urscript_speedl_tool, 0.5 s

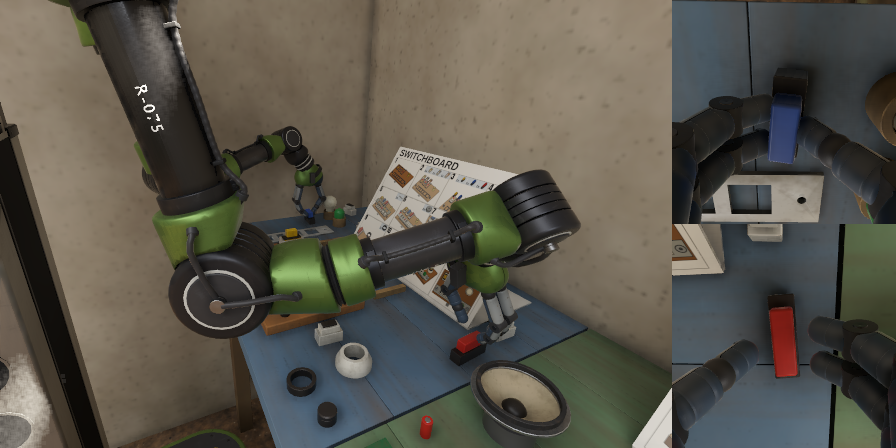R 231 340 455, 20 97 13, 53 0 -85, 29, tips 0 -23 145, 12 22 146, -12 23 147. L -76 368 1054, 0 100 0, 92 0 38, 9, tips 0 14 144, 12 -13 146, -12 -13 146. Base. Camera 1226, 1 36 93, 100 -3 0

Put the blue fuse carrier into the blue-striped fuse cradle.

speedl(in_tool([0.000, 0.000, 0.000, 0.00, 0.00, 0.00]), a=5) # right
rq_move(196) # right
set_thumb([0.000, 0.000, 0.000]) # right
set_index([0.000, 0.000, 0.000]) # right
set_middle([0.000, 0.000, 0.000]) # right
speedl(in_tool([-0.034, -0.015, -0.078, 0.02, 0.00, 0.20]), a=5) # left
rq_move(255) # left
set_thumb([0.000, 0.000, 0.000]) # left
set_index([0.000, 0.000, 0.000]) # left
set_middle([0.000, 0.000, 0.000]) # left
set_base([0.000, 0.000, 0.000])
